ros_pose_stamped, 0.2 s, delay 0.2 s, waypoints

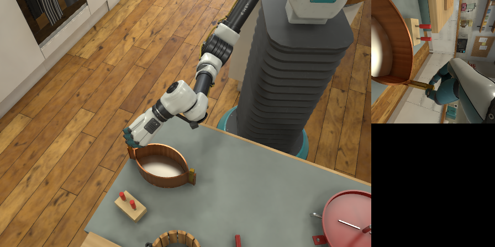R 524 -624 138, -22 -69 -68, 95 -30 -1, 2, tips 16 33 125, 16 56 126, 6 44 65, -10 42 58, -22 41 53. Base. Camera 1031 -434 940, -58 -2 -81, -4 100 0
pose: {position: {x: 0.5236, y: -0.6244, z: 0.1381}, orientation: {x: 0.739, y: 0.544, z: -0.323, w: 0.232}}
gripper: {position: 0.0022}
thumb: {thumb_x: 0.0162, thumb_y: 0.0331, thumb_z: 0.1245}
index: {index_x: 0.0159, index_y: 0.0564, index_z: 0.1257}
middle: {middle_x: 0.0063, middle_y: 0.0442, middle_z: 0.0648}
ring: {ring_x: -0.0102, ring_y: 0.0417, ring_z: 0.0580}
little: {little_x: -0.0219, little_y: 0.0406, little_z: 0.0526}
base: {forward: 0.0000, left: 0.0000, turn_left: 0.000}

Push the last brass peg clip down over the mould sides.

pose: {position: {x: 0.5240, y: -0.6245, z: 0.1342}, orientation: {x: 0.739, y: 0.544, z: -0.322, w: 0.232}}
gripper: {position: 0.0000}
thumb: {thumb_x: 0.0161, thumb_y: 0.0392, thumb_z: 0.1230}
index: {index_x: 0.0164, index_y: 0.0498, index_z: 0.1236}
middle: {middle_x: 0.0063, middle_y: 0.0442, middle_z: 0.0649}
ring: {ring_x: -0.0104, ring_y: 0.0422, ring_z: 0.0575}
little: {little_x: -0.0215, little_y: 0.0406, little_z: 0.0527}
base: {forward: 0.0003, left: -0.0002, turn_left: 0.001}
